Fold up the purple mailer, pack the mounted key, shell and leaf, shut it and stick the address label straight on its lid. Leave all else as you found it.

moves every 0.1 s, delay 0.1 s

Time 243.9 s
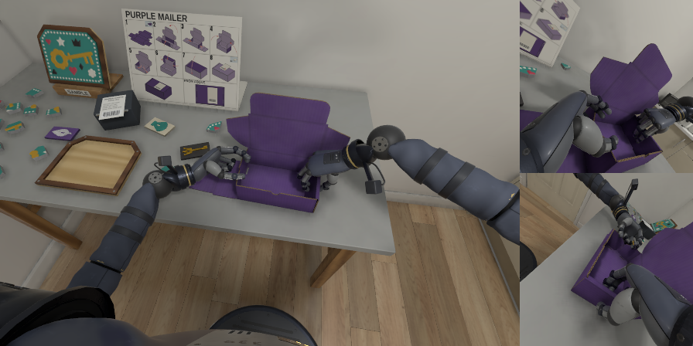C555 R537643339497600503402497521019t516531623i524566625m506566624r490541559l478540557e612587276 L487633349597519482480510402041t515481624i524425625m506424625r490460566l479461560e414628258

R501504499495500489500t500507498i499495499m500495499
R500500499495500487500t500507498i499494499r500500502l501500499
R500496499496500488500t501508498i500493499m500494499 Lt498502501
R501496500498500492500t501510497m500494498
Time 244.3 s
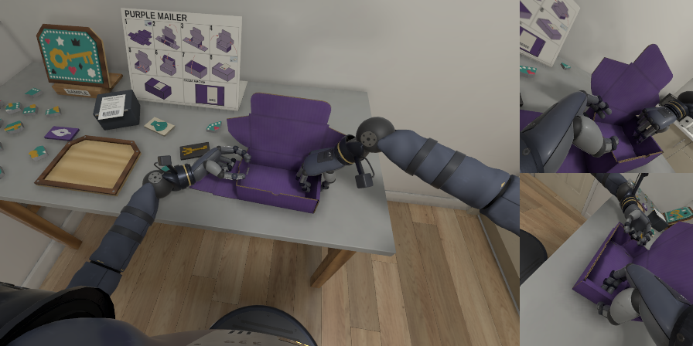C555 R537642338513599498403513520019t515532623i523566625m506566624r490541561l479540556e609584280 L487633349597519482480510402042t515482624i524425625m506424625r490460566l479461560e414628258

R501497500499500498500t501512497m500493498 Lm500501500
R501499500501500506500t501515496i499492498m499492498r500500499l500500499
R502499500502500512500t501516495e511504487
R503499499503500514500t501518494i499491497m499491497 Lt497500499
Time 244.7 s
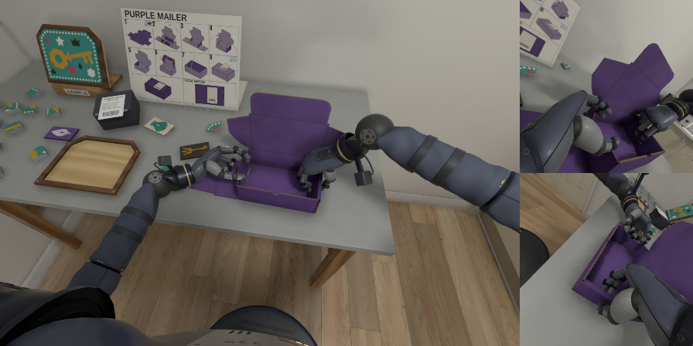C555 R537641338508600498402508521017t516532623i524564625m506564625r490541560l479540555e610583279 L487633349597519482480510402043t515483625i524425625m507425625r490460566l479461560e414628258

R502499500503500514500t502519493i498490497m500490496
R501499500503500514500 Lt497500499
R501498500503500515500t502519493i498489497m500489496r499501499l500501499 Lm499500500
R502499500503500515500t502520493i499489497 Lt497500500
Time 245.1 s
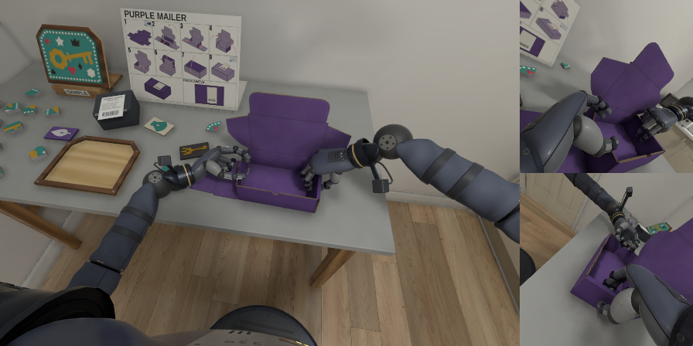C555 R537641338489599502403489520015t516533623i523564625m506564625r490541560l479540555e613586274 L487633349597519482480510402042t515482624i524425625m507425625r490460566l479461560e413628258

R502500500503500514500t502521492i499488496m499489495r500501499
R501500500502500508500
Rt503522491i498487496m499488494r500500499l501500499
Rt503523491m500487494
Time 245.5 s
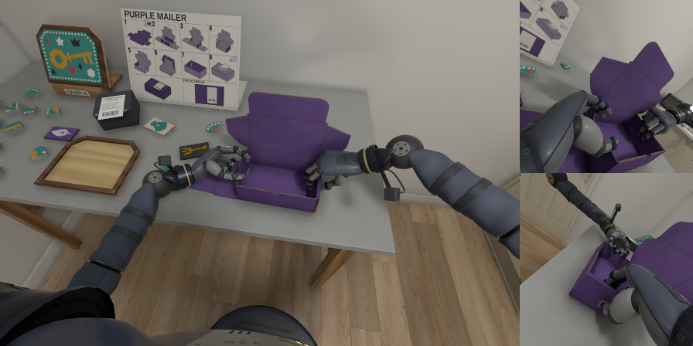C555 R537640338474596506406473520014t516534623i524563625m506563625r490542559l478541554e615591268 L487633349597519482480510402042t515482624i524425625m506425625r490460566l479461560e413628258

hold
Rt503525490i498486495m499486494r500501499l500500499
hold
R499500501500500501500t503527488i498486494m499486493r500501499
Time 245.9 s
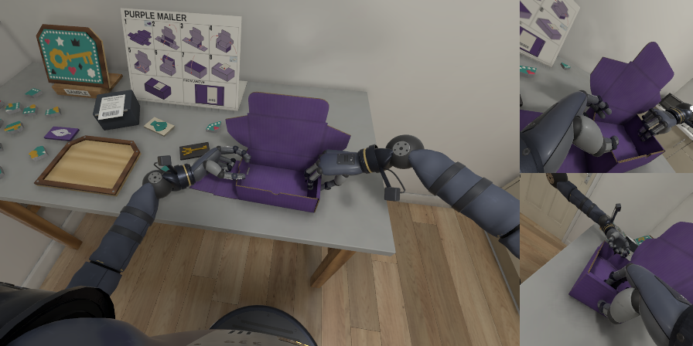C555 R537640338474596506406473520012t516535623i523562625m506562625r490542558l478541553e615591268 L487633349597519482480510402042t515482624i524425625m506425625r490460566l479461560e413628258

hold
Rt504529487i498486495m500486493r500500499l500501499
R498500500499500497500t502517494i499492498m499492497
R497502500498500491500t500502500i500499500m499500500r500499500l500500501
